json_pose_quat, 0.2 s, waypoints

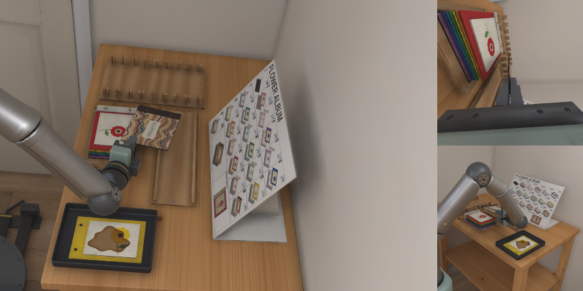R 548 91 97, 19 97 -16, 3 16 99, 2. Camera 633 -842 1093, 10 69 -72, 99 -1 13
{"arm": {"position": [0.548, 0.091, 0.097], "rotation": [0.061, 0.072, 0.758, 0.646], "gripper": 0.002}}

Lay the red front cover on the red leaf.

{"arm": {"position": [0.468, 0.109, 0.091], "rotation": [0.003, 0.004, 0.761, 0.649], "gripper": 0.000}}
